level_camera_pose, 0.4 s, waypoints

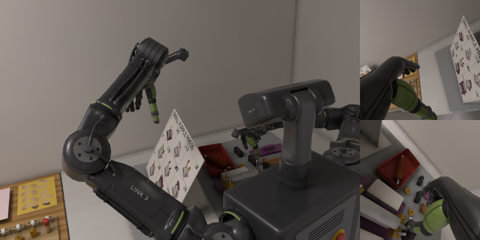R 215 753 1204, 14 99 8, -35 -3 94, 40, tips 15 9 124, 15 84 125, 6 43 74, -10 40 65, -21 39 59. L -132 442 949, 0 100 0, 57 0 -82, 96, tips 15 12 123, 21 -106 124, 4 -106 125, -13 -107 122, -28 -104 102. Base. Camera 912, -3 45 89, 100 8 0
R554688551514599508465497594040t500500500i500500500m500500500r500500500l500500500 L467611487500600500557500418096t500500500i500500500m500500500r500500500l500500500 B500500500

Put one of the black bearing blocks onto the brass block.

R558691569506600504465498594041t500499500r500500501l500499500
